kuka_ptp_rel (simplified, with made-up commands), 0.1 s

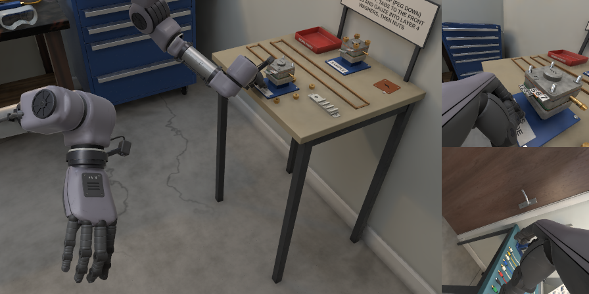R joints -17 26 135 159 94 -157, 339 -368 201, -13 -48 -87, 90 -42 10, 96, tips 15 -12 123, 26 105 124, 5 106 125, -16 106 122, -40 102 103. L joints -17 9 81 -40 -82 169, 251 499 16, 37 48 -80, 79 -62 0, 0, tips 21 -44 81, 20 -45 124, 5 -43 74, -11 -40 66, -27 -38 60. Torso joints 644. Base. Camera 730 -609 797, -37 65 -66, 85 52 3

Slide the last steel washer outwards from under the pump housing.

L: PTP_REL {A1 -0.15, A2 -0.30, A3 0.19, A4 -0.30, A5 -0.08, A6 0.03}
